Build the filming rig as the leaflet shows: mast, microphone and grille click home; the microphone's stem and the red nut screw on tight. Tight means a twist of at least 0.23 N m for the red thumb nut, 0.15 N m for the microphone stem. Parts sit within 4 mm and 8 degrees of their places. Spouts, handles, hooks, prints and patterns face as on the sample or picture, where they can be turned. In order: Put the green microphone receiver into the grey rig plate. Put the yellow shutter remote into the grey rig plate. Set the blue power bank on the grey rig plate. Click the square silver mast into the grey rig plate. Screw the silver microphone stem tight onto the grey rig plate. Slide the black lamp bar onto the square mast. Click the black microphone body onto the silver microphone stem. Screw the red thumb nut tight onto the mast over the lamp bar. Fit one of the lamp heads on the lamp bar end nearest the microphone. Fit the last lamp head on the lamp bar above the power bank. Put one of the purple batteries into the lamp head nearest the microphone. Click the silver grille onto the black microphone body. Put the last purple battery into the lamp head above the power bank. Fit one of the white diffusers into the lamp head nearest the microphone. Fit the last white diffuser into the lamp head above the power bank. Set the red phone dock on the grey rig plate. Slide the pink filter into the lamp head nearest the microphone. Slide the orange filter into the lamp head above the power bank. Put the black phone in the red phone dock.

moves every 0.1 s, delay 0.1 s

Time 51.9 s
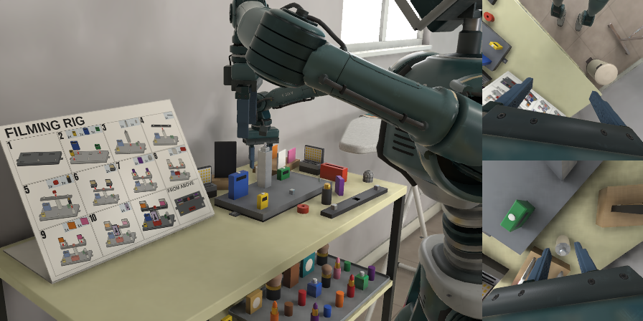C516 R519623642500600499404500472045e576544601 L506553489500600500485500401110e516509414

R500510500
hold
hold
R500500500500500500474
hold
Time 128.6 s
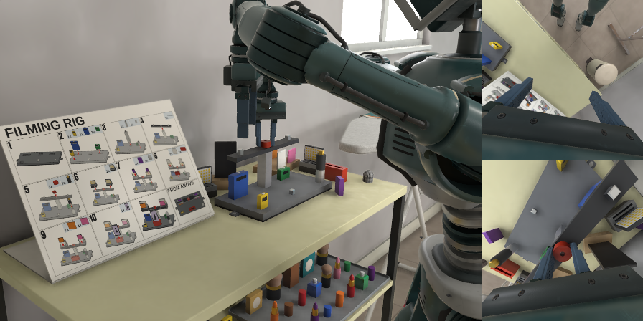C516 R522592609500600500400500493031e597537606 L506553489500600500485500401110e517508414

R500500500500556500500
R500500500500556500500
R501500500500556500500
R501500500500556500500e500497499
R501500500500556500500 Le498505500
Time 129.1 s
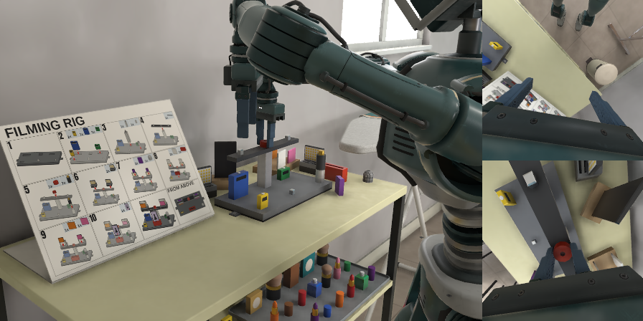C516 R522592609500600500449500586031e597537606 L506553489500600500485500401110e517508414

R501500500500556500500
R501500500500556500500
R501500500500556500500
R501500500500556500500
R501500499500556500500e500497499
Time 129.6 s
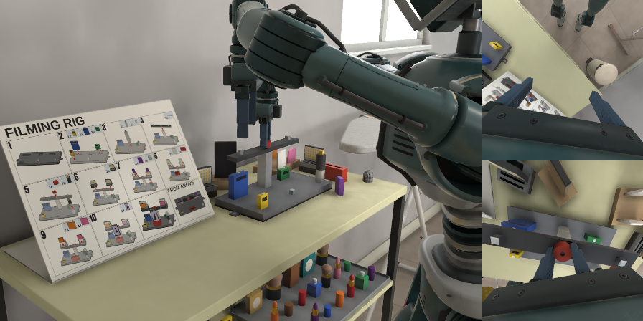C516 R522592609500600500545500589031e597538606 L506553489500600500485500401110e516509414

R501500499500556500500
R501500499500555500500
R501500499500555500500
R500500499500556500500
R500500499500556500500
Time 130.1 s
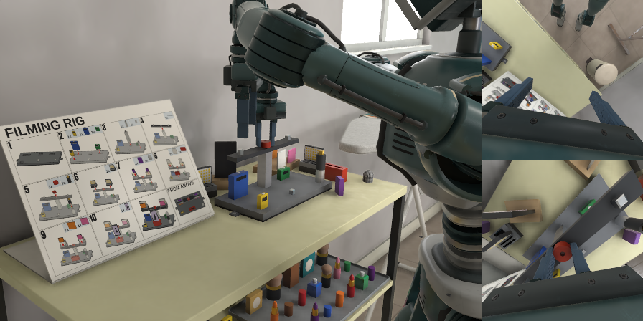C516 R522593609500600500599500510031e597537606 L506553489500600500485500401110e516509414

R500500499500556500500
R500500499500556500500
R500500499500556500500e500497500 Le501500500
R500500499500556500500
R500500499500552500500
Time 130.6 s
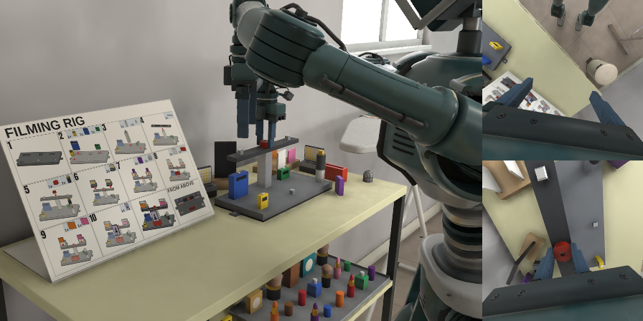C516 R522593609500600500562500421031e597537606 L506553489500600500485500401110e516509414

R500500499500533500500
R500500500500513500500
hold
hold
R500500500500500500510
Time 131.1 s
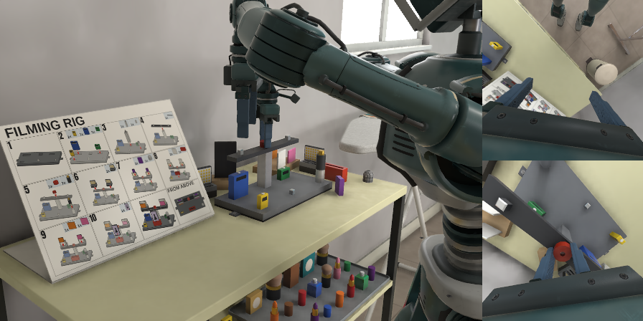C516 R522593609500600500526500403031e597537606 L506553489500600500485500401110e516509414

hold
hold
hold
R500500500500496500500
R500500500500480500500
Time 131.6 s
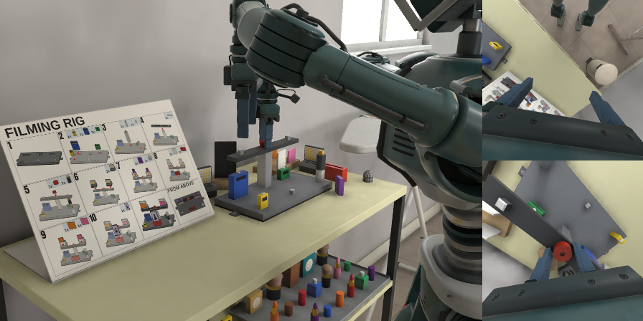C516 R522593609500600500526500404041e597537606 L506553489500600500485500401110e516509414

R500500500500463500500
R500500500500454500500
R500500500500452500500
R500500500500451500500
R500500500500454500500
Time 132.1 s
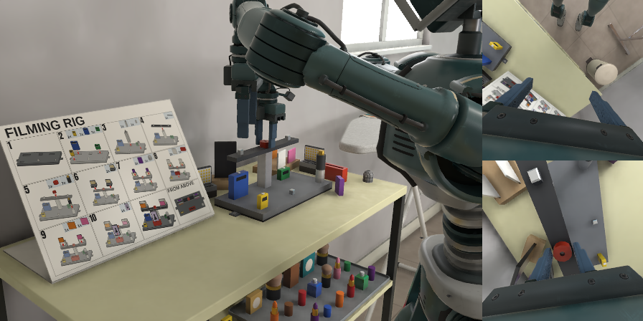C516 R522593609500600500577500436041e597537606 L506553489500600500485500401110e516509414

R500500500500471500500
R500500500500489500500
hold
R500500500500500500485
hold
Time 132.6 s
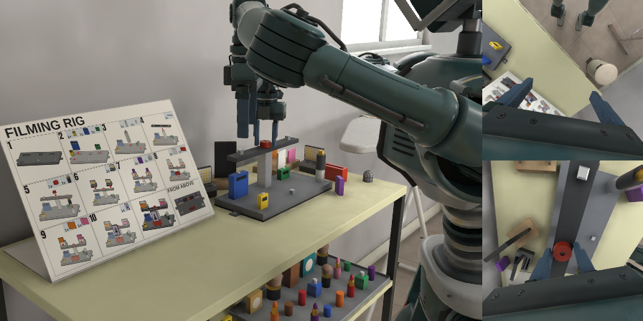C516 R522593609500600500597500475041e597538606 L506553489500600500485500401110e516509414

hold
hold
R500500500500503500500e500497499
R500500500500520500494e500496500
R500500500500537500500
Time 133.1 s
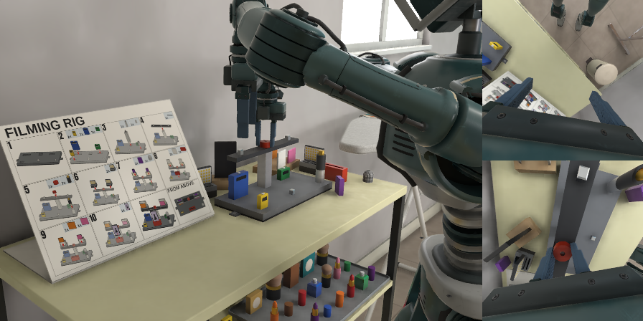C516 R522593609500600500596500474031e597537606 L506553489500600500485500401110e516509414

R500500500500546500500
R500500500500548500500
R500500500500549500500
R500500500500546500500
R500500500500529500500
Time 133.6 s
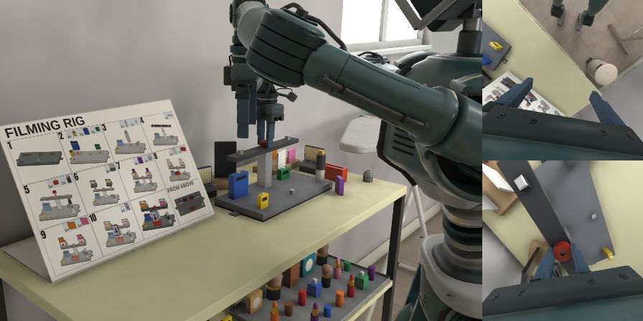C516 R522593609500600500543500410031e597537606 L506553489500600500485500401110e516509414

R500500500500511500500
hold
hold
R500500500500500500510
hold
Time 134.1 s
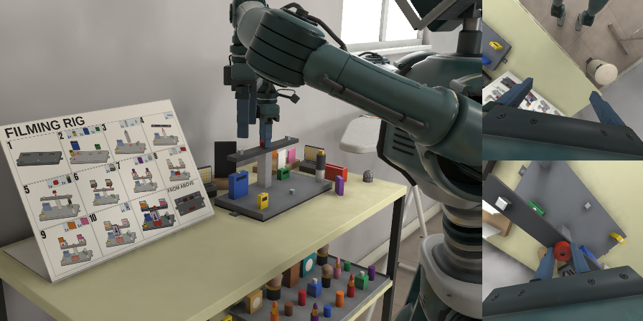C516 R522593609500600500526500404031e597537606 L506553489500600500485500401110e516509414

hold
hold
R500500500500497500500
R500500500500481500500
R500500500500463500500
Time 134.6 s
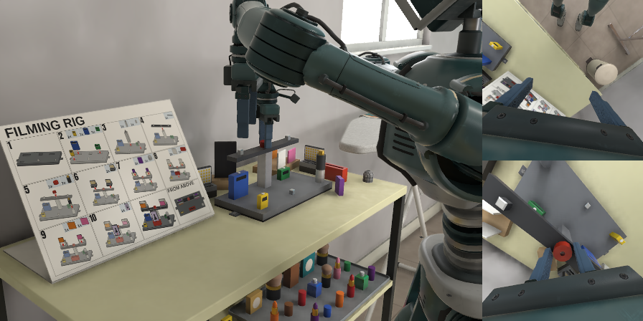C516 R522593609500600500530500405041e597537606 L506553489500600500485500401110e516509414

R500500500500453500500
R500500500500452500500
R500500500500452500500e500497499
R500500500500455500500
R500500500500471500500
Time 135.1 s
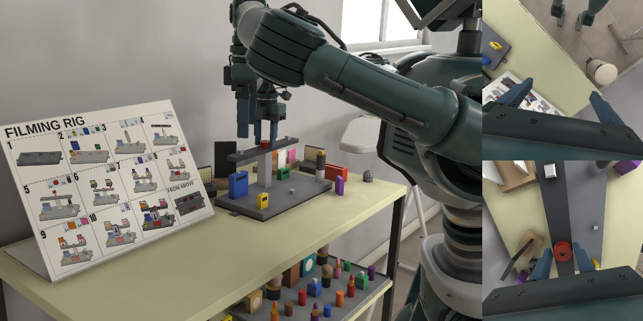C516 R522593609500600500591500458041e597537606 L506553489500600500485500401110e516508414

R501501500500488500500
R500500500
R500500500500500500485
hold
hold
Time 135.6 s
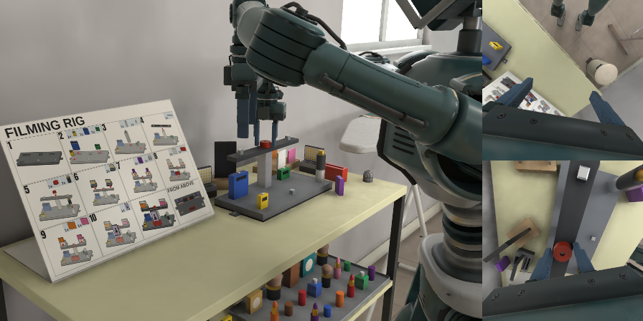C516 R522593609500600500597500475033e597537606 L506553489500600500485500401110e516508414

hold
R500500500500504500500
R500500500500520500493
R500500500500537500500
R500500500500546500500
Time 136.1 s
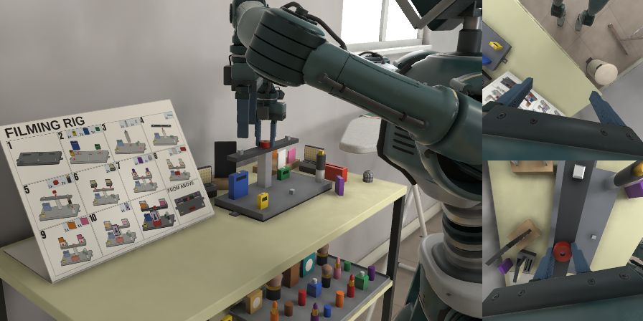C516 R522593609500600500590500457032e597537606 L506553489500600500485500401110e516508414

R500500500500549500504
R500500500500551500500
R500500500500549500500
R501500500500533500500
R501500500500515500500
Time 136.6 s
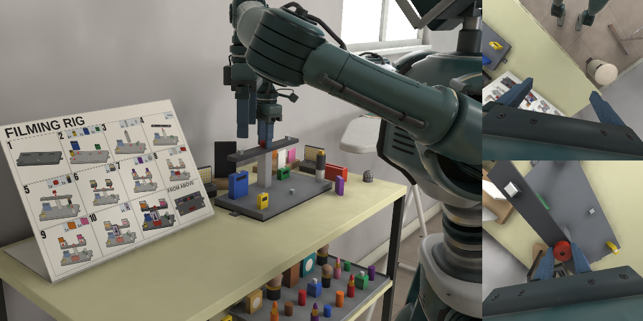C516 R521593609500600500533500405031e597537606 L506553489500600500485500401110e516508414

R501500500500506500504
hold
hold
hold
hold
R501500500500504500512
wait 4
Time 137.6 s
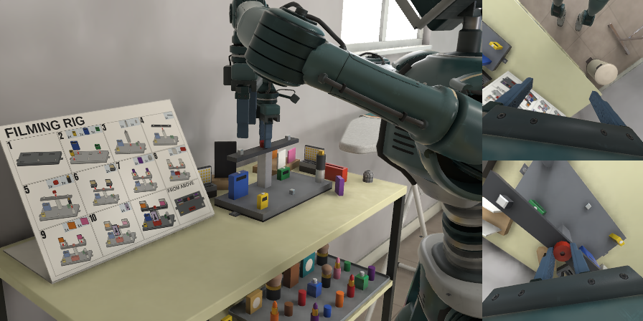C516 R522593609500600500529500404034e597537606 L506553489500600500485500401110e516508414

hold
R499495500
R499487500
R502484503500499500500
R509487510
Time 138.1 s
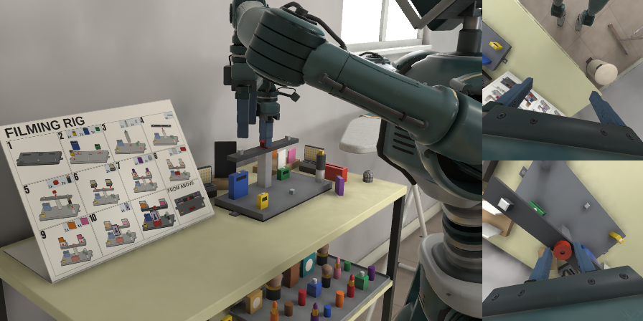C516 R522589609500600500526500403042e597537606 L506553489500600500485500401110e516508414

R517495521500496500500
R525503531500492500500
R531510538500489500540
R533513540500488500540
R533513540500486500540
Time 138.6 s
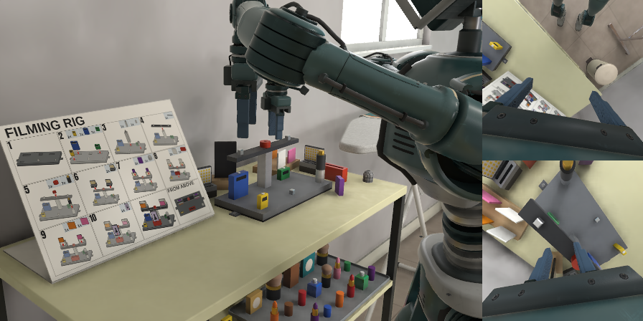C516 R533590623500600500538500408048e607538606 L506553489500600500485500401110e516508414

R533513540500486500537
R534513540500486500500
R534513540500486500500
R533513540501486500500
R533514540501486500500
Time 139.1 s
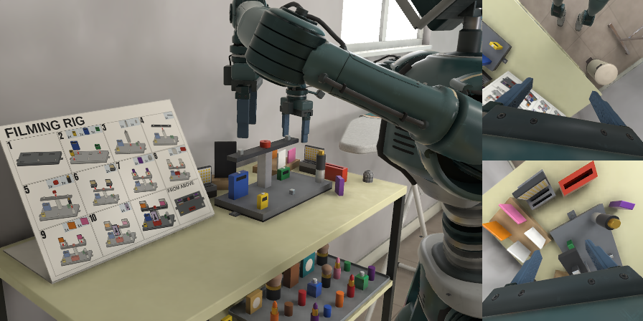C516 R550597644499600498560499420090e615539605 L506553489500600500485500401110e516508414

R533514540501486500500
R532513538500488500500
R527513532500491499500
R518512523501494500500
R510509513501497500500
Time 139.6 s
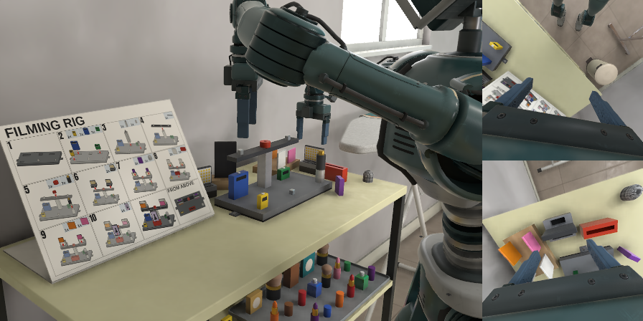C516 R565604663499600498575499434090e612540606 L506553489500600500485500401110e516508414

hold
R501501501
hold
hold
R499510499
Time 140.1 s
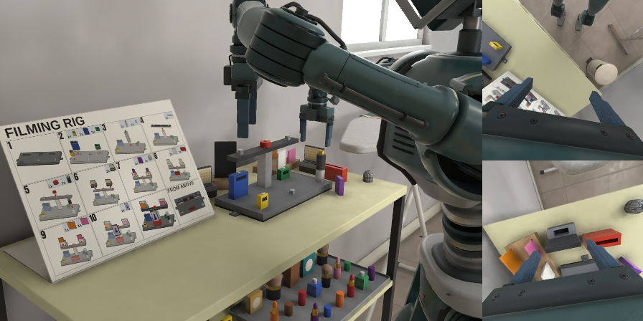C516 R567606665499600499576500435090e611540606 L506553489500600500485500401110e516508414

R499520499
R499524500
R500521500
R500513500
R500505500
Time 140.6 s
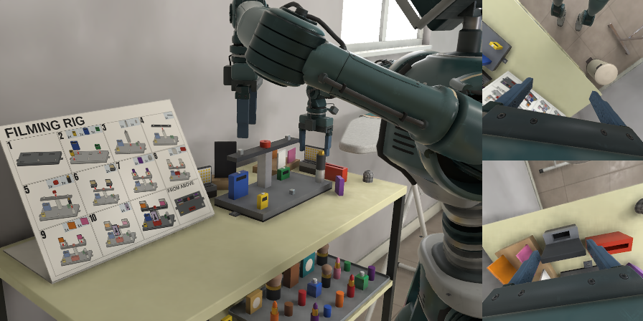C516 R567616665499600499576500435090e608541606 L506553489500600500485500401110e516508414

hold
R500500500500500500479
hold
hold
hold
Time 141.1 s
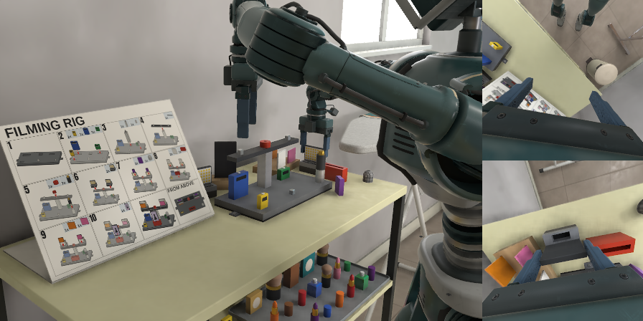C516 R567616665499600499576500435075e608541606 L506553489500600500485500401110e516508414

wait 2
R500498500500499500493
R500490500500497500504
R500480500500495500500
R500470499500491500500
R499465498500486500500
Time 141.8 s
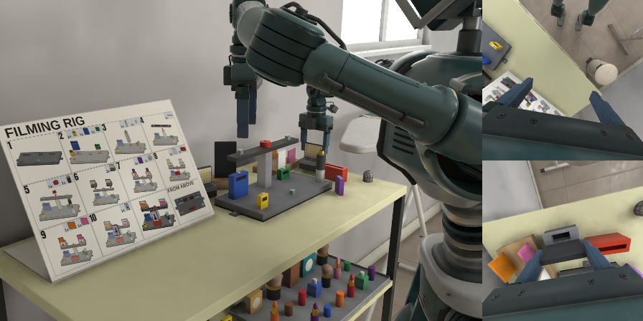C516 R566612665499600499578500438075e609541606 L506553489500600500485500401110e516508414

R499466498500483500500
R498469498500482500500
R497471497500481500500
R496472496500481500500
R496472495500481500500
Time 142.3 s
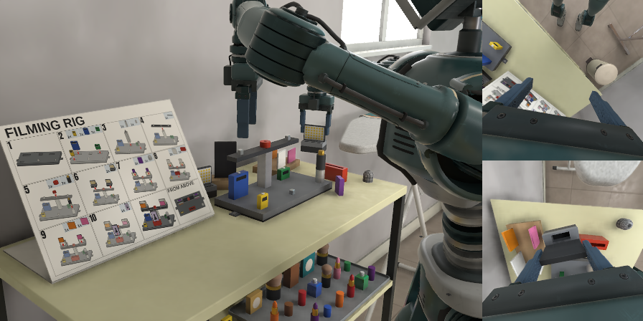C516 R566593664500600499594500467075e613539605 L506553489500600500485500401110e516508414

R495472494500481500500
R494473493500481500500
R493474492500481500500
R491475490500481500500
R489476487500481500500
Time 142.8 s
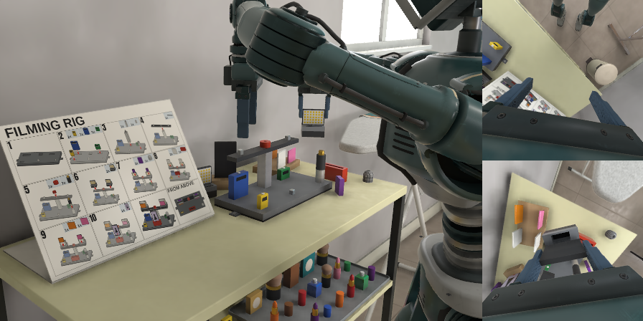C516 R563579660500600500600500501075e613538606 L506553489500600500485500401110e516508414

R487479484500481500500
R486483482500482500500
R484488480500482500500
R483493479499481500500
R482497478499481500500
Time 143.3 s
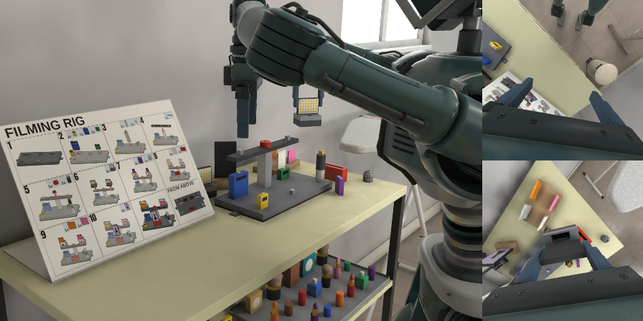C516 R556570651500600500594500534075e612537606 L506553489500600500485500401110e516508414

R482500478500481500500
R482501477500481500500
R481501477500482500500
R480501476500483500500
R479502475500484500500
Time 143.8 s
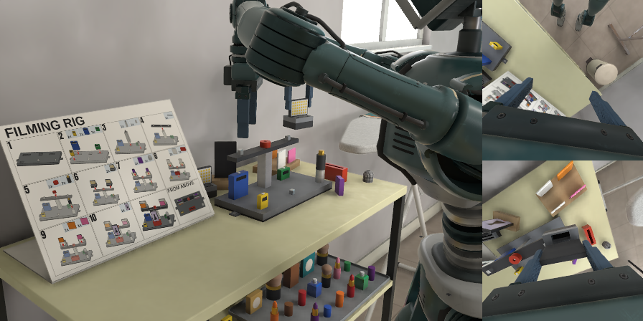C516 R548570641500600500579500561075e611537606 L506553489500600500485500401110e516508414

R482505478499487500500
R487507483499491500500
R493505491
hold
R500499500500500501500
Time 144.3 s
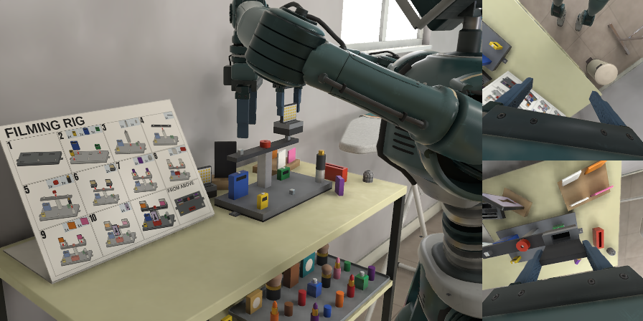C516 R540573631500600500565500576075e608537606 L506553489500600500485500401110e516508414

hold
hold
R500503500
R499506500
R500510500
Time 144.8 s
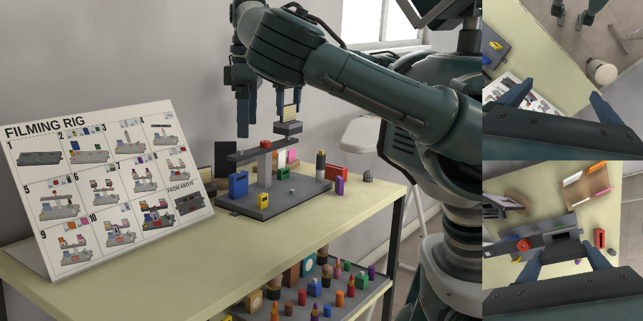C516 R540573631499600500565501576075e609538606 L506553489500600500485500401110e516508414

R500511500
R500511500
R500511500500500500500
hold
hold
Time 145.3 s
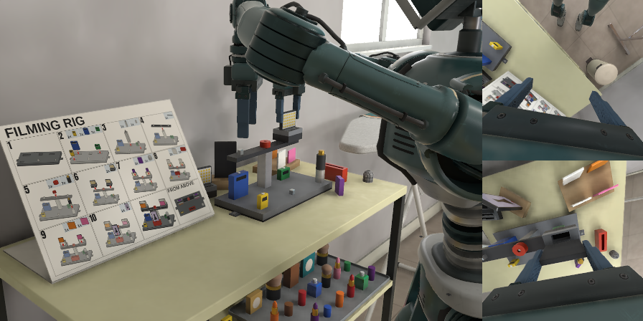C516 R540578631500600500565500576075e609538606 L506553489500600500485500401110e516508414

R500503500
hold
R500503500500500500510
R500503500500500500508
hold
hold
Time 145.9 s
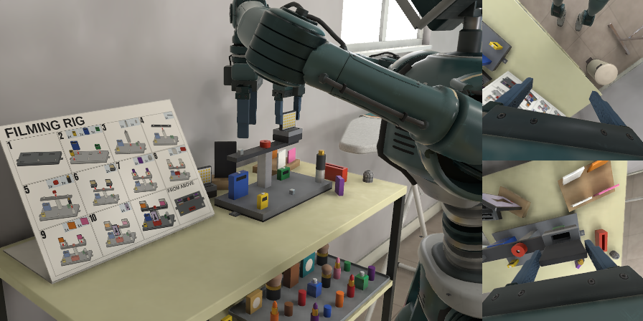C516 R540579631500600500565500576083e609538606 L506553489500600500485500401110e516508414

R500498500
R499489500
R499480500
R496472498
R489471495
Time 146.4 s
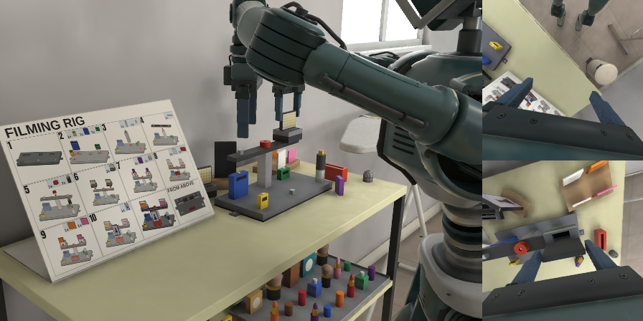C516 R540574631500600500565500576083e608537606 L506553489500600500485500401110e516508414

R474482489501500500500
R460496483501501501507
R453508479502502501500
R452514478502504501500
R451518478502504502500
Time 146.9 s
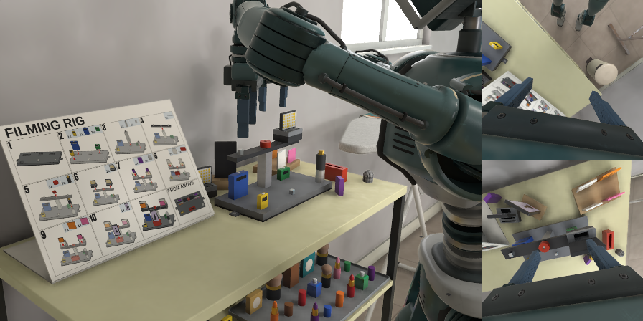C516 R523569623499600502567499575090e591537605 L506553489500600500485500401110e516508414

R451519478501504502500
R452519478501505501500e462501489 Le500500500
R453519478501505501500
R453520478502505502500
R454524479502504502500
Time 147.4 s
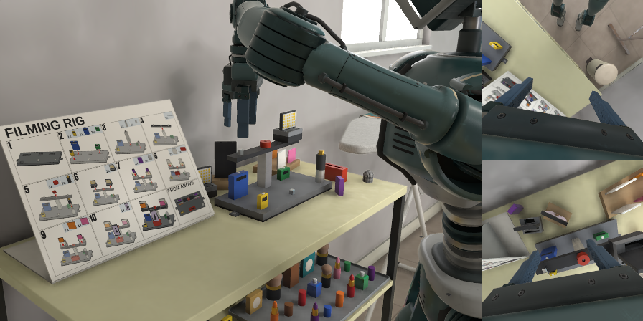C516 R498579611497600504573499569090e570539598 L506553489500600500485500401110e516508414

R456528480502504502500
R460533481501504502500
R466538485501504502500
R473540489501503502500
R484535493501502502500
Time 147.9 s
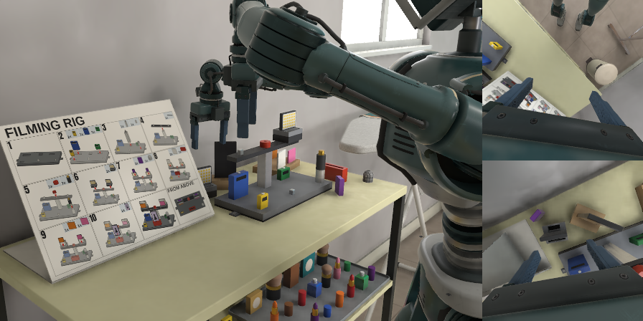C516 R477595602495600507578500563090e553545586 L506553489500600500485500401110e516508414

R493526497501501501500
R499514500
R500505500
hold
hold
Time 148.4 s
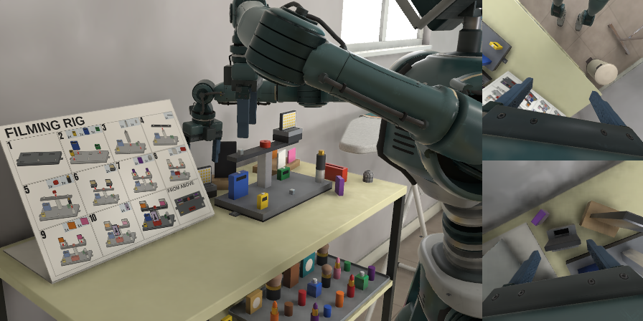C516 R474605600494600508579500562090e551548585 L506553489500600500485500401110e516508414

R499510501
R498520502
R498525502
R499522502
R500514501
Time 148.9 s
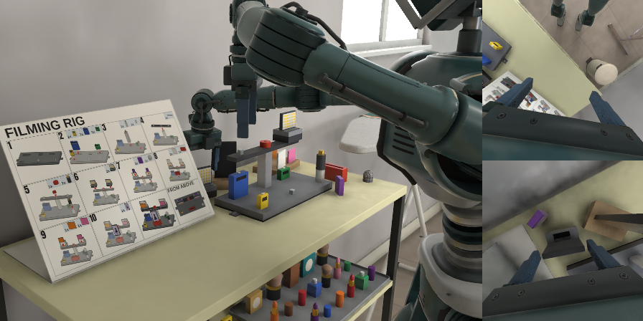C516 R473613601494600507579500562090e550551583 L506553489500600500485500401110e516508414

hold
hold
R500499500500500500479
hold
hold
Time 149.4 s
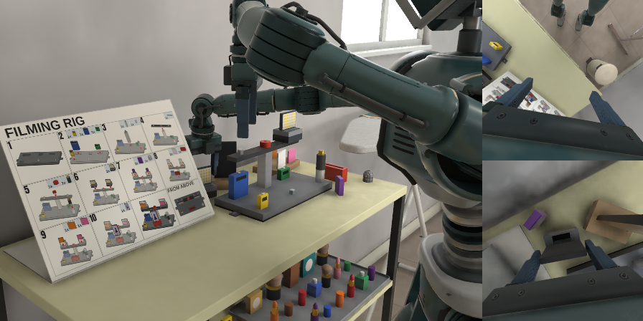C516 R473615601494600507579500562079e550552582 L506553489500600500485500401110e516508414

hold
R500498500
R500489500500500500493
R500477500500499500504
R500462500500498500500
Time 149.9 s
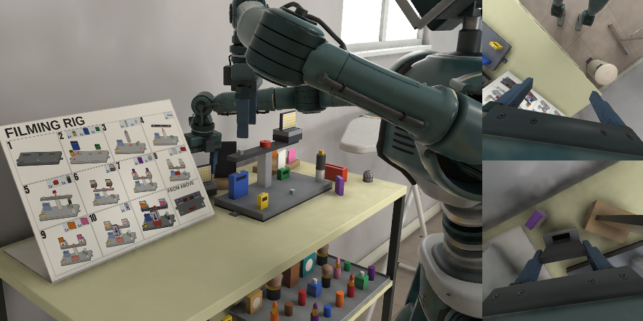C516 R473610601494600507578500562075e550550583 L506553489500600500485500401110e516508414

R502450499500497500500
R504443498500495500500
R507443496500494500500
R512444495500495500500
R517447492500495500500
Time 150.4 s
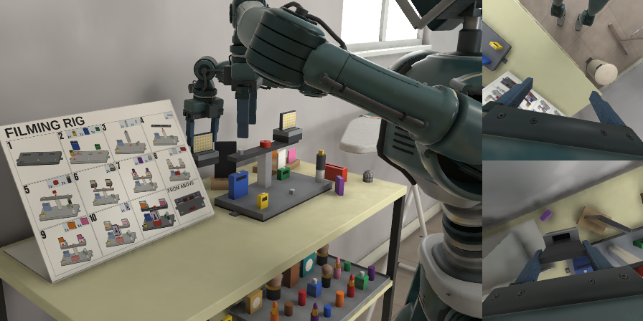C516 R476583600493599507573500568075e554539588 L506553489500600500485500401110e516508414

R527458486500495500500
R538470481500494500500
R546486478500495500500
R547498478499496499500
R538507482499497499500
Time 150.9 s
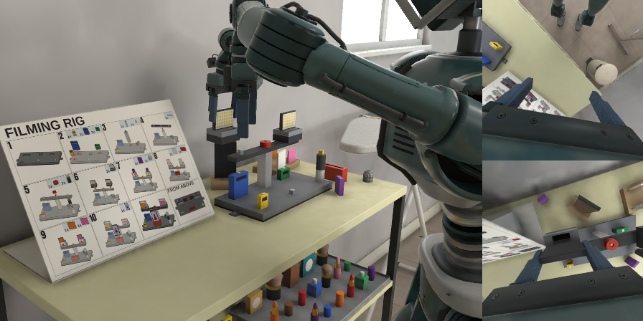C516 R496570591491599508566500575075e572537599 L506553489500600500485500401110e516508414

R525509487499498499500
R513507493
hold
hold
hold
R499502500
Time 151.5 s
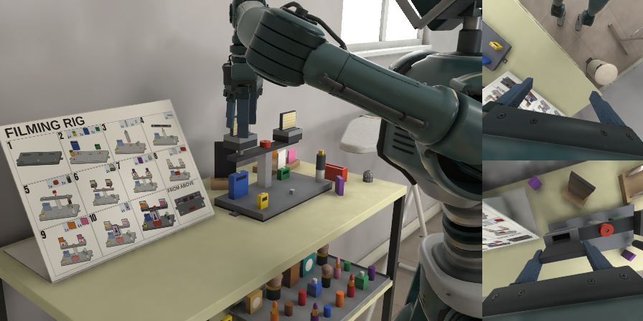C516 R503572588492599507565500576075e578538601 L506553489500600500485500401110e516508414

R500506500
R500509500
R500511500
R500511500
R500511500
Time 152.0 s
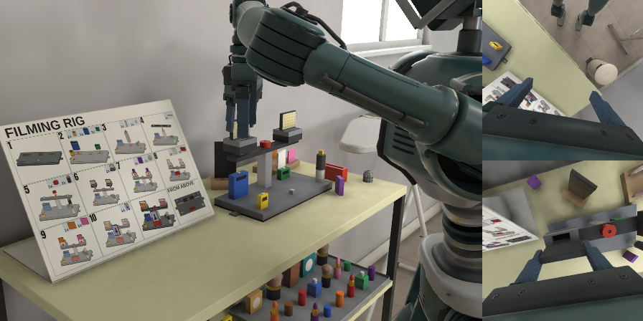C516 R503576588492599507565500576075e578539601 L506553489500600500485500401110e516508414

R500506500
R500502500
hold
hold
R500502500500499500510
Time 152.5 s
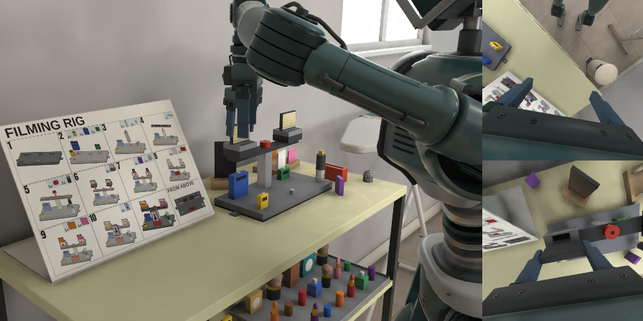C516 R503578588492599507565500576075e578540602 L506553489500600500485500401110e516508414

R500502500500499500508
hold
hold
R500495500
R500486500e498492499 Le500500500
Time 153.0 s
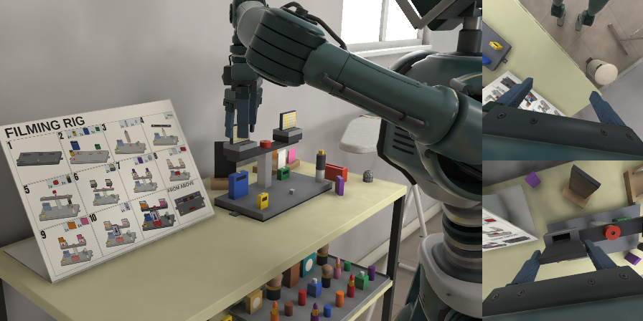C516 R503578588492599507564500576083e578540602 L506553489500600500485500401110e516508414

R501478500
R503475501
R513480504500499500500
R527488508500497499500
R542497511500493498471
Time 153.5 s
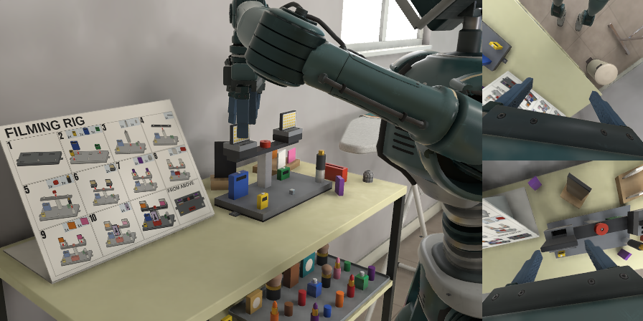C516 R508568589492599507563499578083e582536603 L506553489500600500485500401110e516508414

R549502513499490498500
R552504514499488498500
R552505514500486498500
R552505514500485498500
R552505514499485498500
